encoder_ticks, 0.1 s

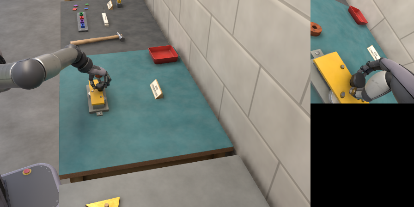R joints 143 60 37 130 69 58 -104, 456 -169 65, -1 0 -100, 100 -7 -1, 32, tips 12 17 104, 20 62 106, 5 62 106, -8 34 55. Torso joints 691. Base. Camera 137 -1276 830, 37 70 -60, 89 -46 1
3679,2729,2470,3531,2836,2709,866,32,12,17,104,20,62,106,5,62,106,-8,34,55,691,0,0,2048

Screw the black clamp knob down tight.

3624,2577,2527,3499,2887,2908,1273,16,14,37,99,19,49,103,5,50,102,-8,34,53,691,0,0,2048
